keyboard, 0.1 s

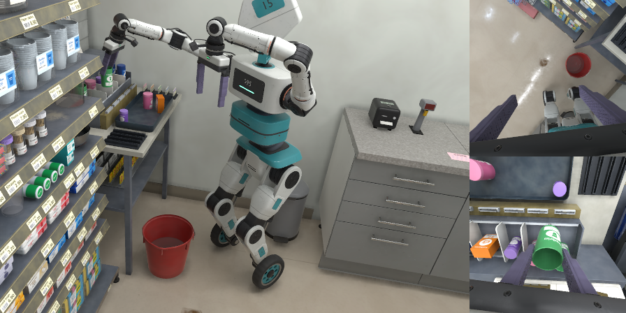R -544 685 1921, -32 94 8, -24 0 -97, 55. L -25 571 1444, 0 100 0, -62 0 78, 128. Base. Camera 952, 6 49 87, 99 -12 0

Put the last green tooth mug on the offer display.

R> a8 f2 s8 q4 x5
